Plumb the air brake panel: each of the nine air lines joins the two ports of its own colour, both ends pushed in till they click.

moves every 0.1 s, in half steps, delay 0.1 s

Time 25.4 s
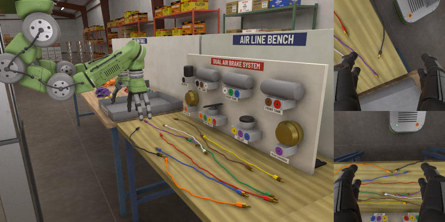C516 R467576506500600500455500589126t518426647i518574647m482574647r482426647e400540480 L434589613500600500400500506126t518574647i518426647m482426647r482574647e367536576

hold
hold
hold
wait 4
L496498499
L496496499
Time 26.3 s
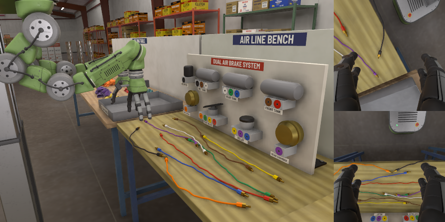C516 R467576506500600500455500589126t518426647i518574647m482574647r482426647e400540480 L434589613500600500400500506126t518574647i518426647m482426647r482574647e367536576

hold
hold
L499500499
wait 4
R499500499
R498502496499498499500
R501506493494496497500
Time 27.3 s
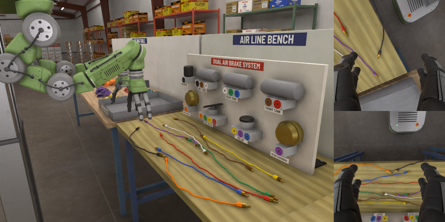C516 R467576506500600500455500589126t518426647i518574647m482574647r482426647e400540480 L433589613500600500400500506126t518574647i518426647m482426647r482574647e367536576

R502508489491494495500
R505512486490492493500
R508516483487490494500
R510516480485486492500e494508500
R512518478483484489500e490506496
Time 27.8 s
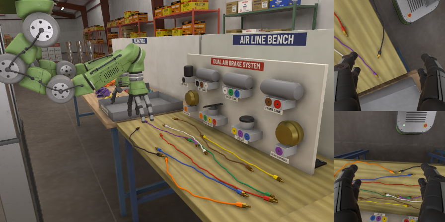C516 R469579503504600492449509586126t518426647i518574647m482574647r482426647e399542480 L433589613500600500400500506126t518574647i518426647m482426647r482574647e367536576

R516520477480482487500
R519520477478480485500
R522518476477478484500
R527516479475474483500e486514495
R532514483472472480500e484512494
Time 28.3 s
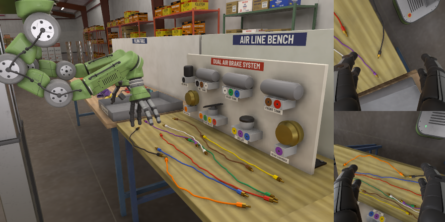C516 R475585496521594474436534569126t518426647i518574647m482574647r482426647e396547479 L433589613500600500400500506126t518574647i518426647m482426647r482574647e367536576

R533512487472468477500
R538508494473466476500
R538504503473464473500
R539500514473458470500
R539496525475454469500
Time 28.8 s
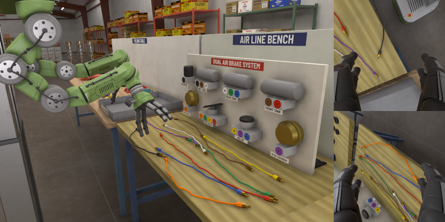C516 R486587494547580463430559540126t518426647i518574647m482574647r482426647e392551477 L433589613500600500400500506126t518574647i518426647m482426647r482574647e367536576

R537492539475452469500
R531490552476450467500
R523488567479446467500
R511488580482442467500
R500486592483438465500
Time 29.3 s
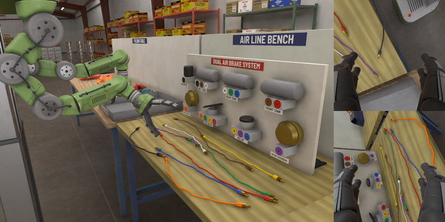C516 R496584506581554477444582494126t518426647i518574647m482574647r482426647e386557472 L433589613500600500400500506126t518574647i518426647m482426647r482574647e367536576

R489480598481436464500
R483470596481438461500
R486456587477442457500
R492444577470446453500
R499436567462450449500
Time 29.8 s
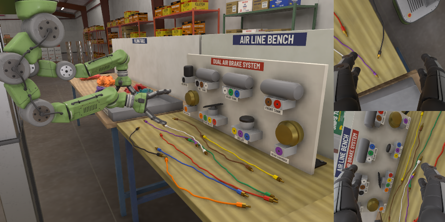C516 R494576533595522520489589456126t518426647i518574647m482574647r482426647e381560465 L433589613500600500400500506126t518574647i518426647m482426647r482574647e367536576

R497438560457452447500
R490450556454454450500
R480468555450454451500
R468488552448454453500
R462510547446454459500e501498514
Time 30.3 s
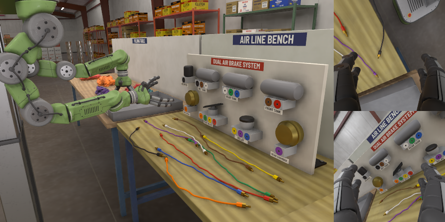C516 R492562551582496558549557434126t518426647i518574647m482574647r482426647e380559467 L434589613500600500400500506126t518574647i518426647m482426647r482574647e367536576

R459532539443454462500
R456552527442454466500
R453564516442452471500
R452570508442452474500
R455568505445452477500
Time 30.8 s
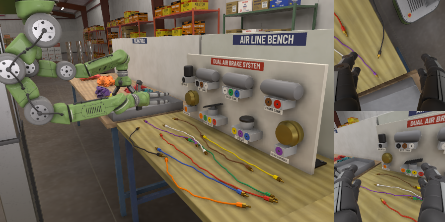C516 R479572562550511586586501450126t518426647i518574647m482574647r482426647e380559471 L434589613500600500400500506126t518574647i518426647m482426647r482574647e367536576

R459558503448450480500
R467544500451450482500
R476536494453452484500
R484528488453454484500
R489524476454456485500
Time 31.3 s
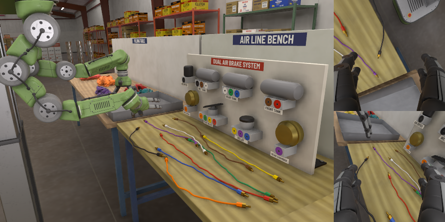C516 R468589562512549586595468505126t518426647i518574647m482574647r482426647e391558477 L434589613500600500400500506126t518574647i518426647m482426647r482574647e367536576

R497522465456460486500
R504518455456464486500
R509514449456468486500e542492519 Le500498500
R514508443457470488500e540490518
R517502440458474489500e539486517
